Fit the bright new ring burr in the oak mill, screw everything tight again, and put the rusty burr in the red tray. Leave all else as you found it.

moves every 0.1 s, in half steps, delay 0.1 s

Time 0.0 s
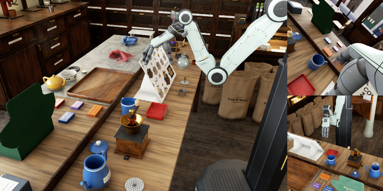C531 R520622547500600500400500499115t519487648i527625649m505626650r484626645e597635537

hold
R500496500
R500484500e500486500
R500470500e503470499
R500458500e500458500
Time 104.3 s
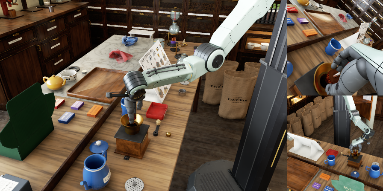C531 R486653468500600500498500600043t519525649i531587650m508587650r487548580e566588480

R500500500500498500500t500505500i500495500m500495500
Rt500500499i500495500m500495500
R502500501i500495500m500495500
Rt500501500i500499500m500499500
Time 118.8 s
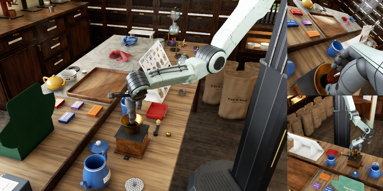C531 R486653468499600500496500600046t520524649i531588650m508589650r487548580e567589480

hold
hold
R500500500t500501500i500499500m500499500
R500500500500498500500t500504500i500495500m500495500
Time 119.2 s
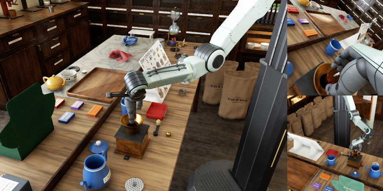C531 R486653468500600500496500600046t520524649i531588650m508589650r487548580e566589480

Rt500505500i500494500
Rt500505500i500494500m500494500
Rt500504500i500494500m500494500
R500500500500498500500t500499500i500494500m500494500
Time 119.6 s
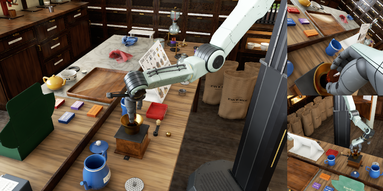C531 R486653468500600500496500600035t520528649i531582650m508582650r487548580e567589480

Rt500501500i500499500m500499500
Rt500509498i499496499m500496498r500500498
Rt501519496i499493498m499494497r500500496
R500500497500494500500t502523494i499490497m499490496
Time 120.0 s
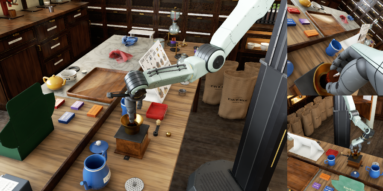C531 R486653468500600500495500600033t520529649i531580650m508581650r487548579e567589480

R500498500500470500500r500500496
R500498500500446500500t501522494i499488496m500489496r500500497
R500498500500432500500i498488497r500500497
R500498500499424502500r500501497
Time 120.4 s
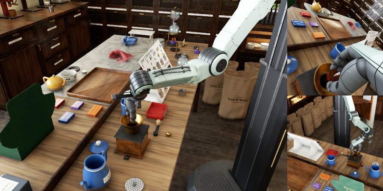C531 R486653468501600500467500594030t520531648i531579650m508581650r487548574e576598485

R500498500499422502500
R502498501500422500500r500501497
R502500501500424500500
R500500500499428502500t502522494r500501497
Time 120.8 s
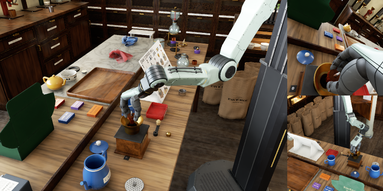C531 R486653468501600500420500560030t520530648i531579650m508580650r487550571e589608494

R500498503499430502500
R499498502499432502500
R499500502500436500500r500501499
R500500500500438500500
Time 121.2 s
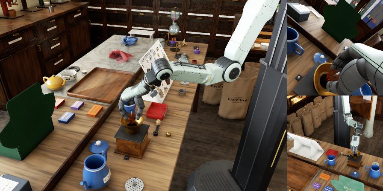C531 R486653468500600501401500511030t520530649i531579650m508580650r487550568e595612502

R499500502498438499500
R499500502498438499500
R499500502498438499500
R499500502498438499500
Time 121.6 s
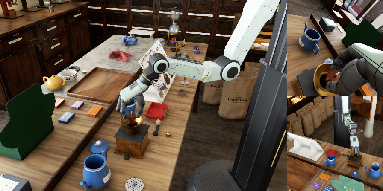C531 R486653468500600501406500465030t521530649i531579650m508580650r487551568e594612506

R499498502498436499500
R499498502498434499500
R499500502498432499500
R500500500500430497500
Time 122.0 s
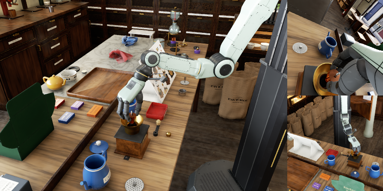C531 R486652468499600500434500425030t520530649i531579650m508580650r487551568e585608508

R500500500500428497500
R500498500500424497500
R500498500501422498500
R500498500501424498500
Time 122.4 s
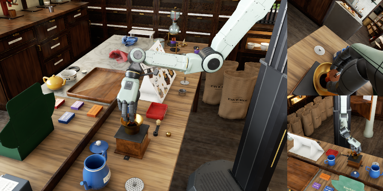C531 R486652468499600500484500401030t520530649i531579650m508580650r487551568e570599508

R500498500500426497500t500522494
R500490500500446497500
R500482500
R502472501501500498500
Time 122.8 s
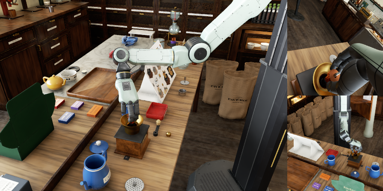C531 R486651468499600500529500404030t520530649i531579650m508580650r487551568e558589507

R502460501501510498500
R500448500501518498500
R500440500500524497500
R500442500500524497500
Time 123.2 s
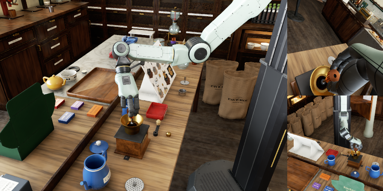C531 R486640468499600500517500401030t519530648i531579650m508580650r487551568e561592507

R500452500501518498500
R503472500501512498500
hold
hold
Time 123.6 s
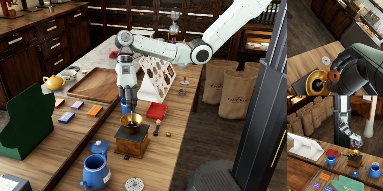C531 R486633468500600500507500400030t519530648i531579650m508580650r487551568e562593508

hold
R500498500
R507498490500506500500
R515502479500516500500
